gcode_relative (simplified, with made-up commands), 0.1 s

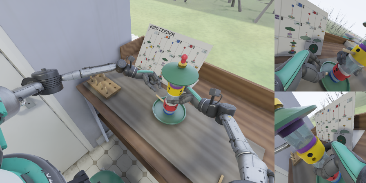R 582 0 1074, -48 78 -39, 85 52 0, 42, tips 15 15 124, 24 70 125, 7 74 124, -11 44 55, -22 42 51. L 615 97 1036, -14 -86 -48, -99 14 4, 9, tips 15 -30 125, 16 -63 126, 6 -44 74, -10 -40 66, -22 -39 60. Base. Camera 200 -159 1538, 48 47 -74, 69 -73 -1

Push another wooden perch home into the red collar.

T1 G91 G1 X0.0 Y0.0 Z0.0 A0.0 B0.0 C0.0 S27.3
T2 G91 G1 X-1.0 Y1.1 Z-1.6 A1.5 B0.0 C0.5 S8.5
